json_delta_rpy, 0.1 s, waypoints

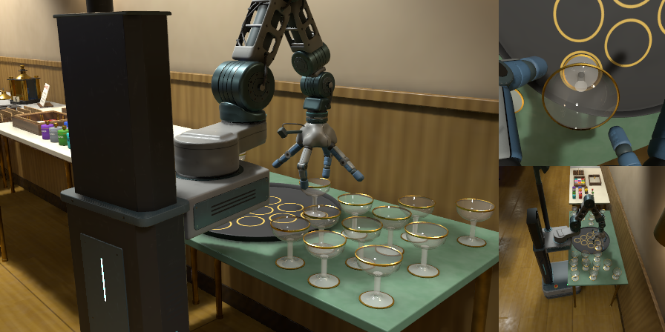R 483 -13 814, 0 0 -100, 100 7 0, 105, tips 0 -62 157, 130 0 132, 0 62 158, -130 0 132. Base. Camera -729 -753 1227, 75 61 -26, 62 -78 -2

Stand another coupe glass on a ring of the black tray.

{"arm": {"position": {"x": -2.5, "y": -5.0, "z": 15.4}, "rotation": {"roll": 0.0, "pitch": 0.1, "yaw": 0.0}, "thumb": {"thumb_x": 0.0, "thumb_y": -0.7, "thumb_z": 0.0}, "index": {"index_x": 0.3, "index_y": 0.0, "index_z": -0.2}, "middle": {"middle_x": 0.0, "middle_y": 0.1, "middle_z": -0.1}, "ring": {"ring_x": -0.3, "ring_y": 0.0, "ring_z": -0.2}}, "base": {"forward": 0.1, "left": 0.0, "turn_left": 0.0}}
